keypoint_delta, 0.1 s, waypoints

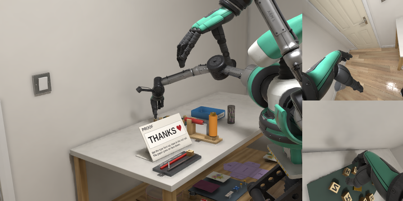R -4 590 1939, 0 100 0, -10 0 100, 34, tips 14 13 124, 15 80 125, 6 44 74, -10 40 66, -21 39 60. L 132 141 914, -1 100 0, 100 1 -4, 96, tips 15 12 123, 21 -106 124, 4 -106 125, -13 -107 122, -28 -104 102. Base. Camera 652, -1 25 97, 100 4 0

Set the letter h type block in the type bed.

R500506500499501505500501495t500505500i500495500m500500499r500500500l500500500 L498500501503500500503501499 B500500500
